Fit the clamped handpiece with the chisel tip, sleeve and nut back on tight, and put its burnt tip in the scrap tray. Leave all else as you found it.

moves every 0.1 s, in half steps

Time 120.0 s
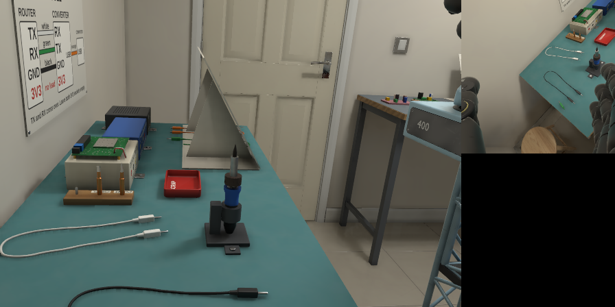C519 R540483326419550532555542572152t500408676i530590678m500590678r470590678e617388400

hold
Ri500503499r500503499
Ri500513494r500513494
Ri500520490r500520490
Ri500528483r500528483
Ri500521485r500521485
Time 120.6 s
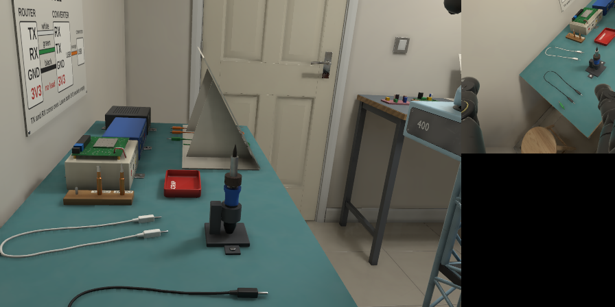C519 R540483326419550532555542572152t500407676i530616665m500590678r470616665e617388400

Ri500511491r500511491
Ri500505496r500505496
Ri500503497r500503497
Ri500507494r500507494
R496504508496504500500t500504500m500497500
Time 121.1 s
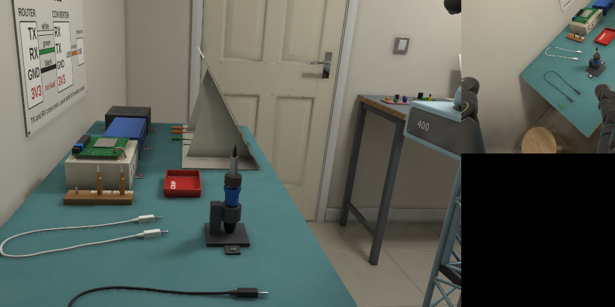C519 R540483326419550532555542572152t500408676i530621661m500590678r470621661e617388400

R489510518490508498500t500507500m500493500
R483518531484514495500t500510500m500490500
R477526545478520493500t500510499m500490499
R472532551474524493500t500510499m500490499
R470532553474524493500t500508500m500490500
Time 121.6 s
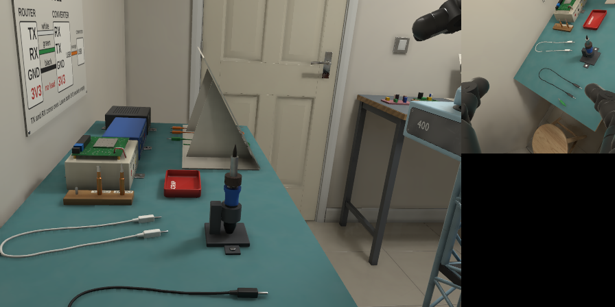C519 R534489336427559535567551553129t500422676i530625657m500574678r470625657e616387404

R470532553474524493500t500506500m500490500
R472530553472524493500t500506500m500489500
R472530555472524491500t500507500m500489500
R470530555474524491500t500508500m500489500
R470532553474524493500t500508499m500489500
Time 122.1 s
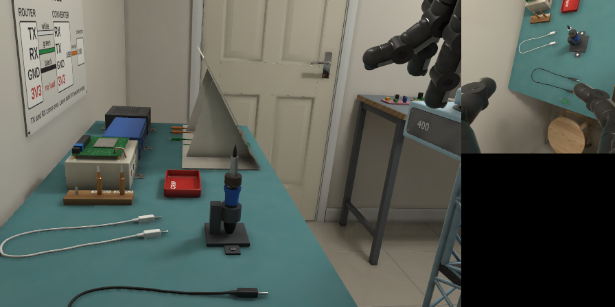C519 R527498350439572534579556523103t500432676i530625657m500558678r470625657e616386411

R472532553472524493500t500508500m500489500
R472532553472524493500t500508500m500489500
R470532555474524493500t500509500m500489500
R470532555474524491500t500510500m500495500
R472530555472524491500t500510500m500495500
